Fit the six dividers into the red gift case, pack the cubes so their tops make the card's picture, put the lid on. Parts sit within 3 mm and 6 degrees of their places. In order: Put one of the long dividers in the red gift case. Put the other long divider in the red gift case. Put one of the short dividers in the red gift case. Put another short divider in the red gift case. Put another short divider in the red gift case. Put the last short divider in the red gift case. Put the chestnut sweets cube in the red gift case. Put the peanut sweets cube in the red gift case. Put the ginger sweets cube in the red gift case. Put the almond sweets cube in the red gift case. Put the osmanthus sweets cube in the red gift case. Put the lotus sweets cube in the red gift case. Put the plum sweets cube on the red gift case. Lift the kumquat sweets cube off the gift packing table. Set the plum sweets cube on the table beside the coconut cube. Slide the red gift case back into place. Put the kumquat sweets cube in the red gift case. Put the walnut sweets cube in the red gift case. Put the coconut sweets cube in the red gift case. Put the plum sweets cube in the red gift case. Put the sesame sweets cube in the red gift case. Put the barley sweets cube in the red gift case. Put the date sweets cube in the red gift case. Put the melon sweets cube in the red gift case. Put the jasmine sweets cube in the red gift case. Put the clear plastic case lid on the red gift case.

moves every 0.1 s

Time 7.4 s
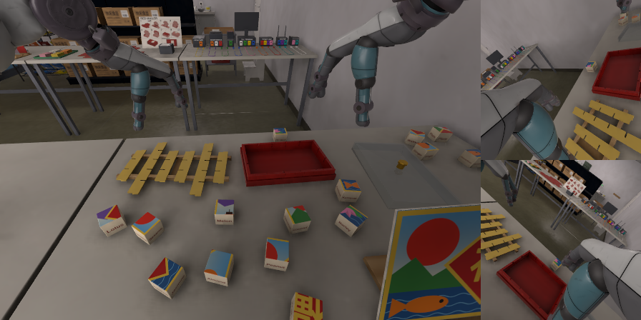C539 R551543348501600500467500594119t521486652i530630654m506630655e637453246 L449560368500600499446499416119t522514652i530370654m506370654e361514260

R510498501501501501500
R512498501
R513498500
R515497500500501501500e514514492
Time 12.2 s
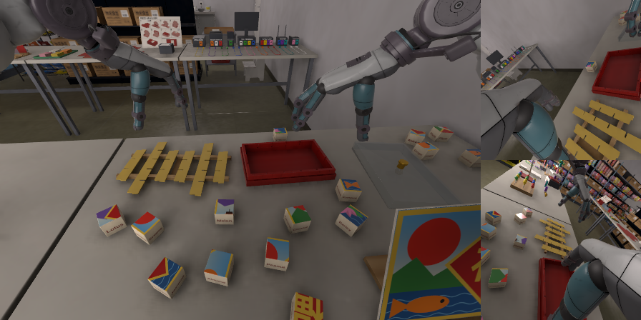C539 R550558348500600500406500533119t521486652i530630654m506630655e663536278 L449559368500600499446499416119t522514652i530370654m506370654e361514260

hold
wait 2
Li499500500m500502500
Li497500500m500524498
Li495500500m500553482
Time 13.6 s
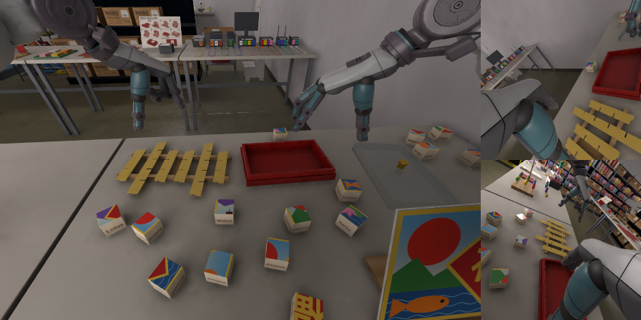C539 R550558348500600500406500533119t521486652i530630654m506630655e663536278 L449559368500600499446499416083t522514652i522376655m508446593e361514260

Rt500505501i500494501m500494500 L508508501500511500500t500495501i499506500
Rt500508501i500492501m500491500 L514515501500519500500t500491501i500508499
Rt500510501i500491500m500490500 L520522502500527500500t500489501i500505498
Rt500511500i500491500m500489500 L523524502500532500500t500489501e514527523
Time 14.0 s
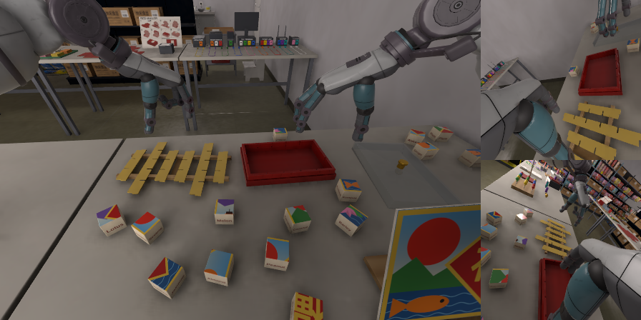C539 R550558348500600500406500533102t522497653i530618655m506619654e663536278 L455566368500600499424499435065t522502655i522388655m508446593e363521264

Rt500511500i500490500m500489500 L526526502500534500500t500493499i500504499e519527527
Rt500510500i500490500m500489500 L526526501500534500500t500495498i500507500e523527529
Rt500510500i500489500m500489500 L526528501500534500500t500494499i500510496e527529531
Rt500511500i500489500m500489500 L524531501500533500500t500492500i501511490e529527530
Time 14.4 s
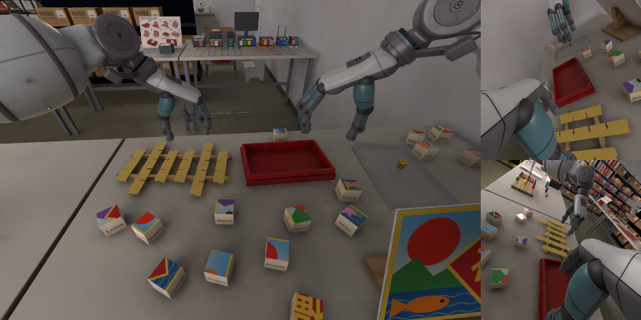C539 R550558348500600500406500533075t522510653i530605655m506605654e663536278 L465576369500600500402500478052t522494653i522398652m508446593e372532276

Rt500510500i500489500m500489500 L520535501500528500500t500492498i502510485e527526526
Rt500510500i500489500m500490500 L515538501500521500500t501490492i503509486e521524518
Rt500509500i500490500m500490500 L509536501500512500500t502488484i502508491e513521510
Rt500509500i500490500m500489500 L504532500500506500500t502490483i501503496e507516505
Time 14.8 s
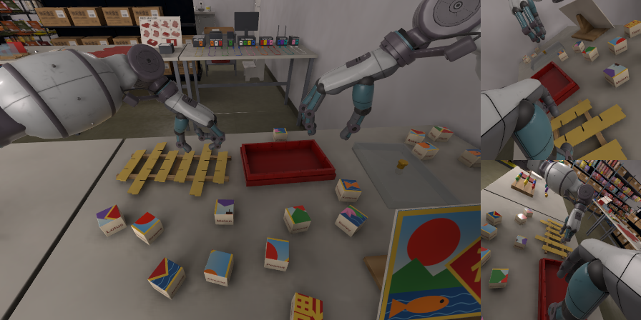C539 R550559348500600500406500533049t522522653i530591655m506592655e663536278 L471591369500600500400500504031t524480641i525410636m508446593e381542283

Rt500509500i500489500m500489500 L500527500t501492488i500502499
Rt500510500i500494500m500495500 L500522500t500496495i500503500
Rt500505500i500495500m500495500 L500513500
Rt500504500 Lt500499500
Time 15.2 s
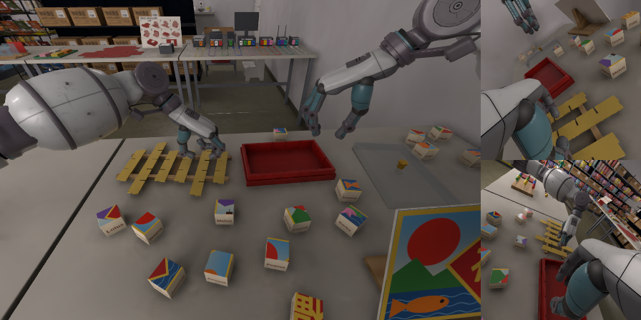C539 R550559348500600500406500533031t522532654i530582655m506583655e663536278 L471599369500600499400500505024t524474633i525413635m508446593e381547283

Ri500497500m500499500 Lt500498500
Rt500508498i500495498m500498499 Lt500496500
Rt500502500i500500499m500499500 Lt500498499i500503499
Ri500502500 L500502500t500498500i500501500
